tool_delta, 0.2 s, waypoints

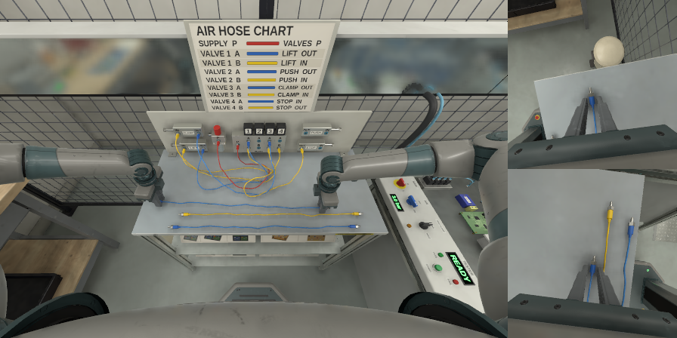R 281 722 347, 15 99 -1, -4 0 -100, 22. L -398 721 376, -14 99 1, 4 0 100, 22. Base. Head 0 53. Camera 736, 0 80 60, 100 0 0

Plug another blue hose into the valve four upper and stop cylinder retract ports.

R500499500500500500500 L500500501500500500500 B500500500
